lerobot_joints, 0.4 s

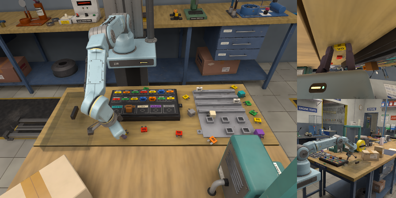R joints 5 74 9 43 -18 88 -151, 732 38 876, -18 29 -94, -85 -52 0, 34. Torso joints 585. Base. Camera 1229 185 1485, -75 -3 -66, 1 100 -5
{"j1.pos": 4.5, "j2.pos": 74.4, "j3.pos": 9.3, "j4.pos": 43.1, "j5.pos": -17.6, "j6.pos": 87.9, "j7.pos": -151.3, "grip.pos": 48, "t1.pos": 585.0, "forward.pos": 0.0, "left.pos": 0.0, "turn_left.pos": 0.0}

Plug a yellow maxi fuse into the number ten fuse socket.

{"j1.pos": 4.5, "j2.pos": 74.4, "j3.pos": 9.3, "j4.pos": 43.1, "j5.pos": -17.6, "j6.pos": 88.0, "j7.pos": -151.4, "grip.pos": 23, "t1.pos": 585.0, "forward.pos": 0.0, "left.pos": 0.1, "turn_left.pos": 0.0}
